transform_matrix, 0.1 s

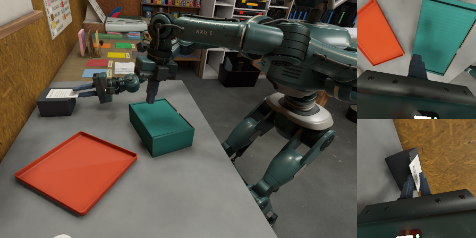R 802 -312 74, 96 -21 -16, 15 -6 99, 16. L 608 -31 158, 17 1 -99, -99 -4 -17, 0. Base. Camera 804 503 460, -41 -73 -54, -89 44 9
right matrix: 0.218 0.148 0.965 0.802 0.975 -0.063 -0.211 -0.312 0.030 0.987 -0.159 0.074; gripper: 0.016
left matrix: 0.036 -0.985 0.167 0.608 -0.999 -0.035 0.008 -0.031 -0.001 -0.167 -0.986 0.158; gripper: 0.000
base: 0.000 0.000 0.000

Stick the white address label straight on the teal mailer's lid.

right matrix: 0.219 0.148 0.964 0.802 0.975 -0.063 -0.212 -0.313 0.030 0.987 -0.158 0.074; gripper: 0.000
